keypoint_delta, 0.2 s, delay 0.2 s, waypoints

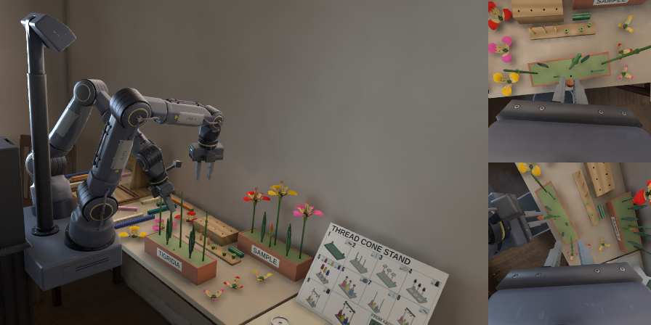R -101 543 1517, -7 98 16, 92 0 40, 32. L -215 683 1535, 32 92 22, 55 1 -83, 14. Base. Camera 925, 2 30 95, 100 -8 0

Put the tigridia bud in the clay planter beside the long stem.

R499500501 L507536505504497505509497497 B500501500
